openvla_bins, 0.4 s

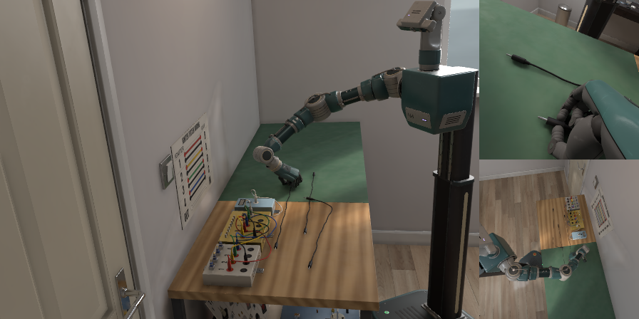R 233 117 2112, 15 76 64, 97 0 -23, 0, tips 18 35 106, 19 56 108, 7 44 69, -10 40 61, -21 40 55. Base. Camera 851, -8 -94 -34

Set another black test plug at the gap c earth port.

132 115 123 128 128 128 1 128 129 127 128 128 128 128 128 126 128 129 126 128 128 127 128 128 128
